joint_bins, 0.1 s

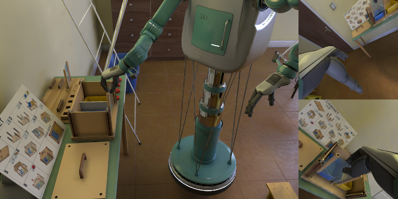R joints 44 8 -47 68 -13 -91 80, 575 -191 968, 7 -15 -99, 70 -70 16, 0, tips 16 38 124, 25 51 126, 7 53 125. L joints 27 106 -66 136 27 -23 61, 293 379 1041, 0 1 -100, -97 26 0, 96, tips 15 12 123, 21 -106 124, 4 -106 125. Torso joints 459. Base. Camera 1093 662 1597, -55 -61 -57, -74 67 -1

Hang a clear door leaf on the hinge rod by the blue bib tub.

127 125 127 118 126 136 132 0 128 128 128 128 128 128 128 128 128 128 128 128 128 128 128 128 255 128 128 128 128 128 128 128 128 128 128 128 128 128
